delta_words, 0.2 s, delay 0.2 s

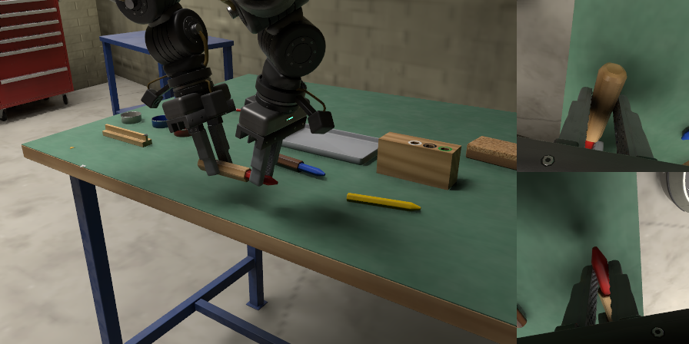R -5 315 718, -21 97 16, -59 0 -80, 13. L -74 318 769, 27 94 -20, 59 1 80, 23. Camera 381, -1 40 92, 100 3 0

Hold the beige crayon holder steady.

R right 2 near 1 open 22 L left 1 up 1 away 1 tipaway 0 close 23
